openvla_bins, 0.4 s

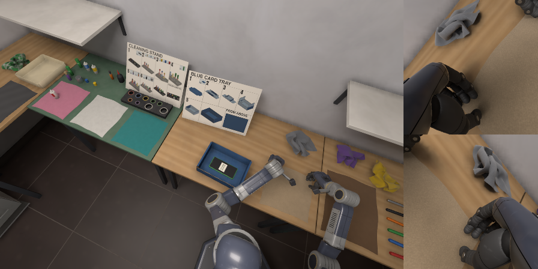R 590 264 1025, -5 48 88, 6 -87 48, 20, tips 14 30 124, 21 65 125, 4 65 125, -13 64 122, -28 67 110. L 401 194 1056, -4 49 87, -69 62 -38, 17, tips 15 -33 123, 21 -65 125, 4 -66 125, -12 -64 122, -28 -66 109. Base. Camera 1004, 5 -50 -86

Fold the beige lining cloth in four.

126 131 125 128 128 128 30 128 130 129 128 124 128 128 123 128 128 123 128 128 124 128 127 131 125 128 128 128 27 128 129 129 128 131 128 128 132 128 128 133 128 128 132 128 128 128 128
